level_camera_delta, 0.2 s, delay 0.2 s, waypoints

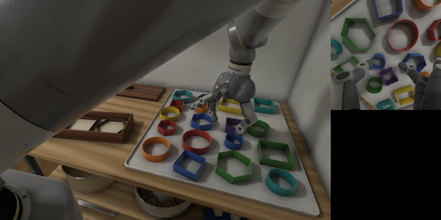R 194 362 491, -2 100 2, -63 -3 77, 69, tips 0 -47 176, 30 124 157, 0 45 178, -30 123 159. Base. Camera 458, -1 53 85, 100 2 0

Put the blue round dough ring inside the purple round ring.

R536524494500500500501t500500500i500499501m500500500r500502498 B500500500
